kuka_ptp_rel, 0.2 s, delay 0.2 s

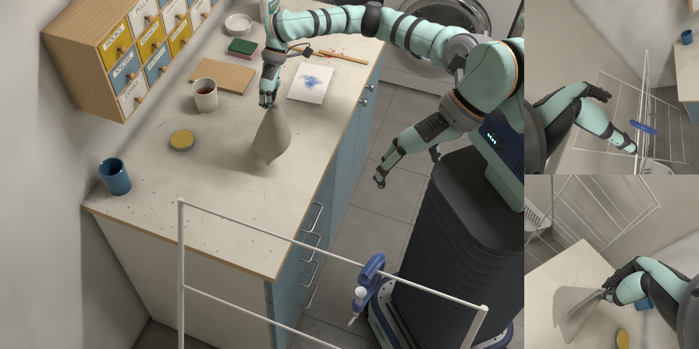R joints 31 74 -10 88 123 -89 -5, 480 -418 249, 2 2 -100, 74 67 3, 0, tips 12 31 104, 18 43 105, 4 43 105. L joints 130 56 -71 77 140 -125 95, 450 127 616, 0 0 -100, -100 0 0, 81, tips 13 10 103, 18 -89 104, 3 -89 105. Torso joints 372. Camera 808 527 1290, -17 -57 -80, -93 36 -5

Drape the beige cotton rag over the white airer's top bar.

; hold
